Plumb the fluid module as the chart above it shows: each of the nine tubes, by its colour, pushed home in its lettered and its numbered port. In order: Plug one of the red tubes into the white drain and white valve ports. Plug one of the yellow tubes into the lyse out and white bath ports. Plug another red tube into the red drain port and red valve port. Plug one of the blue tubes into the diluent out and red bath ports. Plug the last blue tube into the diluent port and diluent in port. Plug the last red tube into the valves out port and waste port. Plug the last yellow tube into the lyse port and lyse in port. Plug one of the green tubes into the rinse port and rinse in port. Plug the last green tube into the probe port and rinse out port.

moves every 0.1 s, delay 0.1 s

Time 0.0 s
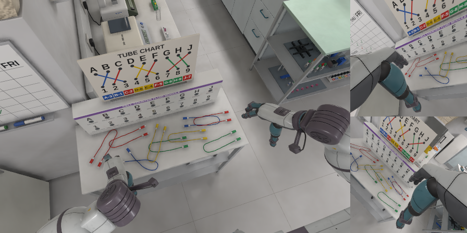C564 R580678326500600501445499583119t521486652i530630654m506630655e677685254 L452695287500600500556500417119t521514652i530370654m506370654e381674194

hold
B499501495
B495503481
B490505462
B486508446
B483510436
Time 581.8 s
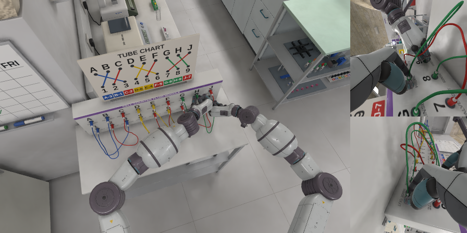C564 R554764404473547584404495472000t520546653i525573655m509556579e660741280 L531741399478547586404505472000t522457653i526430655m509445578e434715269

hold
hold
hold
hold
hold
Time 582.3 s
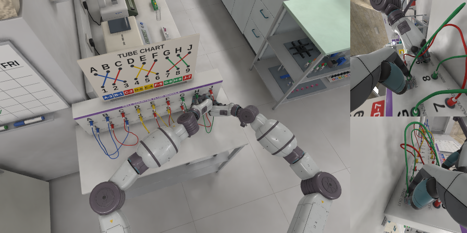C564 R554764404473547584404495472000t520545653i525573655m509556579e660741280 L531741399478547586404505472000t522457653i525430655m509445578e435715269

L497501504t502483494i503518493
L498501503t501492498i501508497
L499501502t500501500i499500500
L500502500i499500500
L501502496503499501500t500501500i500500499
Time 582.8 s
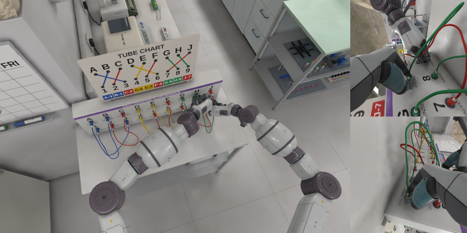C564 R554764405473547584404495472000t520545653i525573655m509556579e660741280 L531741399478547586404505472001t522458653i525429655m509445578e434715269

L503502491507499502500i500500499
L505503487509500503500t500501500i500499500
L505502487509500503500t501503500i500497500e491518496
L504500492506500502500t501503500e496511498
Lt500502500i499496500m500501503e498505499
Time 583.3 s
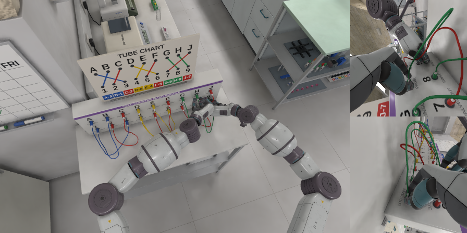C564 R554764405473547584404495472000t520545653i525573655m509556579e660741280 L532741394475537590404505472004t522461653i525427655m509445578e431722268

L500500501t499500500m500501507
Lt499498500m500500507
Li500502500m500500512
L499500501t500495500i500505500
Lt500495500i500505500
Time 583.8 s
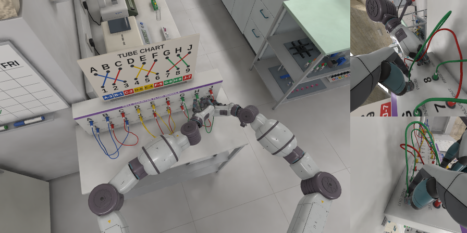C564 R554764405473547584404495472000t520545653i525573655m509556579e660741280 L532741393475534591404505472005t521461653i524424655m509446590e431723268

L499500501i501505500
Lt500496500i501506500
Lt500496500i501505500
L500501502t500496500i501506500
L499501503t500498499i500503499m500500499
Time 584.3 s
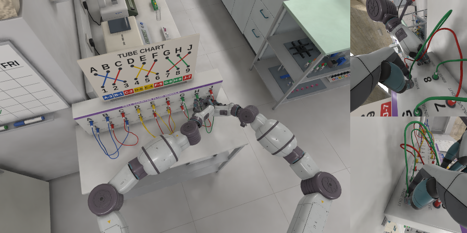C564 R554764405473547584404495472000t520545653i525573655m509556579e660741280 L532740393475534591404505472000t522455653i525431656m509446593e431723268

L498500504t500493498i501509497m500500497
L497500505t501488497i502513496m500501496
L496500507t501488497i502513496m500500496
L495501509t500489497i501511497m500500496
L494501511t500488496i501512496m500500496
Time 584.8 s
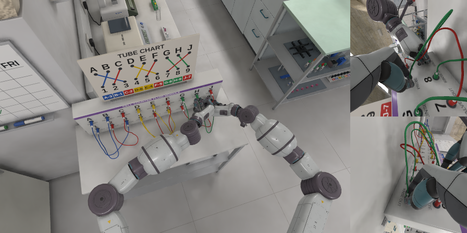C564 R554764404473547584404495472000t520545653i525573655m509556579e660741280 L532740394476534591404505472000t522455654i525434655m509446589e431723268

Li502512496m500500496
L493502510501499500500t500492498i501508498m500500496
hold
hold
hold
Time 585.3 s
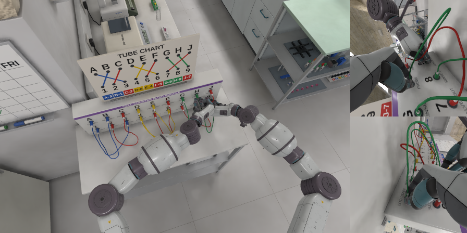C564 R554764404473547584404495472000t520545653i525573655m509556579e660741280 L532740394476534591404505472000t522455654i525434655m509446583e431723268

Lm500500501
hold
L493502511
L492502513
L492503515
L491504515
L490504514
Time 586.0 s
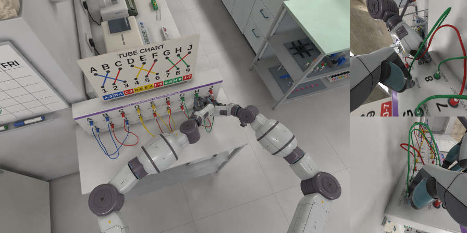C564 R554764404473547584404495472000t520546653i525573655m509556579e660741280 L532740395476534591404506473000t522455654i525434655m509446584e432723268

L489504515
L489505515
Le501496500
hold
hold
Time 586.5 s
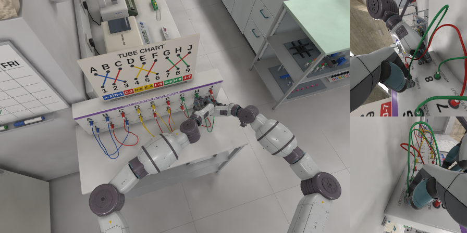C564 R554764404473547584404495472000t520546653i525573655m509556579e660741280 L532739395476534591404506473000t522455654i525433656m509446584e432722268

hold
L488504513
L488503511
L490503512
L492503513
L492505513
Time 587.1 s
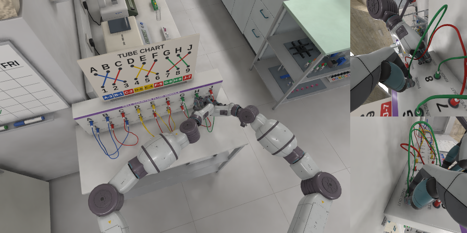C564 R554764404473547584404495472000t520546653i525573655m509556579e660741280 L532739395476534591404506473000t522454654i525433656m509446584e432722268

L490507512
L489506512
L490505512
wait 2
R500502503t503518494i502480493m500500501 L494503509t500494498i501507498m500500502
R500500502t502508497i500490496m500499506 L497501506t499500499i500500499m500500505
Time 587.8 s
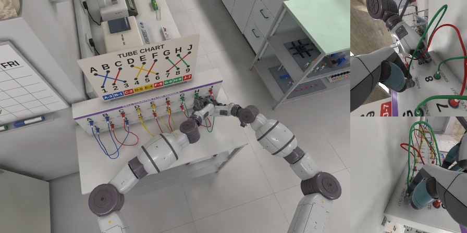C564 R554764404473547584404495472000t520546653i525573655m509556579e660741280 L532739395476534591404506473000t522454654i525433656m509446584e432722268

Rt502497500i499501499m500498510 L498501506t499506500i499490500m500500507
Rt502493500i499505499m500499507 L497501505t499507500i498488500m500500507
R500500500t501493500i499505500 L498501501t499508500i499489499
R502498497i499504500m500500503 L502498495t500504500
R511487493i500502500e510491493 L505485486t500501500i500499500
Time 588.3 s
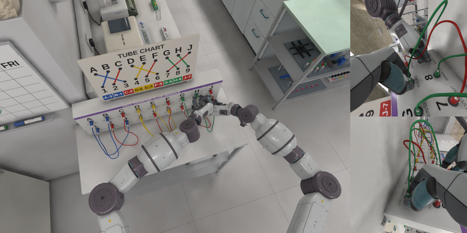C564 R554764405473547584404495472007t521539653i523578655m509554588e661740280 L531740396475534591404505472008t521462653i523422655m509446593e431722268

R521476492i500500501e515487489 L506472480i500501500
R533469495t500500501i500499500m499500503e517488487 L506469478
R537469499e514490489 L506476482i500501500
R529460499t500501500e512487490 L503487491
R516451495e508482494 L501496497
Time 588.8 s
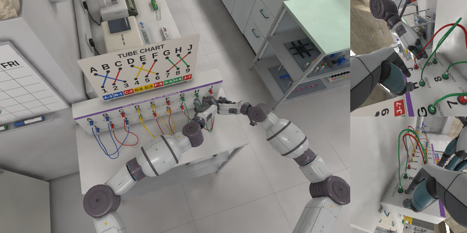C564 R566753402473547584404495472008t521537654i523578655m508554592e667736275 L534729387475534591404505472008t521462653i524422655m509446593e429716267

R508445488e508479494 L498501496499500500500
R506449481e510481491 L496499489
R503465467e517485483 L490498473498500500500
R499482456 L481497460498500499500
R492495453 L470497454496500499500
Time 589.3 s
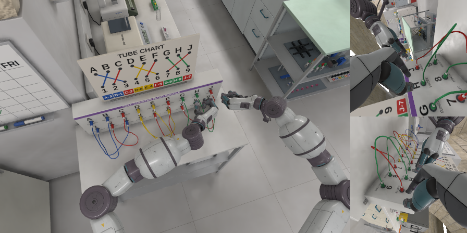C564 R571729392473547584404495472007t521538653i523578655m508554593e675726267 L532727380475535590404505472008t521462653i523422655m509446593e422714263

R486496458499499500500 L463497455496500499500e457491470
R483498463 L460496457495500499500e456488466
R483498464 L459498458495500498500e456492463
R483497464499500500500 L459496458495500498500e457491460
R483496464 L459496457494500499500
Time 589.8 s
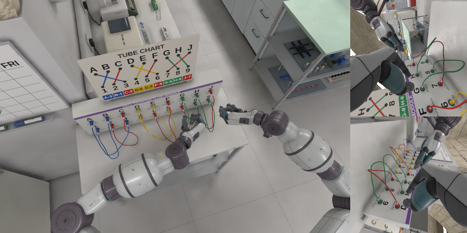C564 R564727371473548584404495472007t521538653i523578655m508554593e681724259 L513726357477542588404506472008t521462653i523422655m509446593e400711246

R484496464498499500500 L460496457494500499500
R485497465 L461497459495500499500
R486497471 L467498466496500499500
R489498478 L474498474496500499500e478493468
R494499488499500499500 L485500486
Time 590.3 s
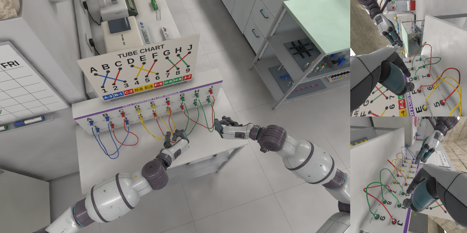C564 R556725354473549583404495472007t521538653i523578655m508554593e684723256 L494725337478548585404505472008t521462653i523422655m509446593e384708226

hold
hold
L501500501
hold
hold
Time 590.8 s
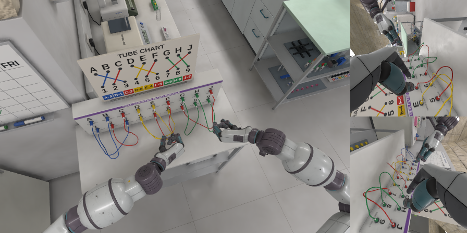C564 R555725352473550582404495472007t521538653i523578655m508554593e683722256 L492725335478550584404505472008t521462653i523422655m509446593e382707224

R500499499 L500499499
R500499499 L500498499
hold
hold
hold
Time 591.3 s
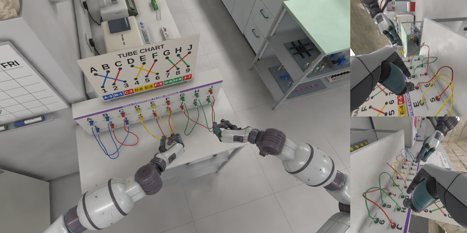C564 R555724352473550582404495472007t521538653i523578655m508554593e683722256 L492724335478550584404505472008t521462653i523422655m509446593e382707224

hold
hold
hold
hold
hold
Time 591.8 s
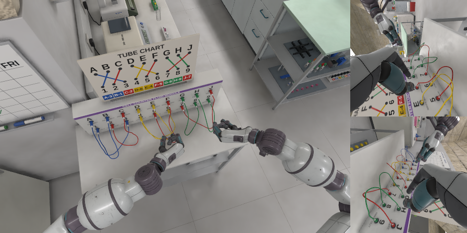C564 R555724352473550582404495472007t521538653i523578655m508554593e683722256 L492724335478550584404505472008t521462653i523422655m509446593e382707224

hold
hold
hold
hold
hold
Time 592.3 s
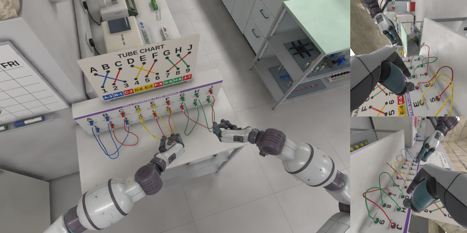C564 R555724352473550582404495472007t521538653i523578655m508554593e683722256 L492724335478550584404505472008t521462653i523422655m509446593e382707224

done
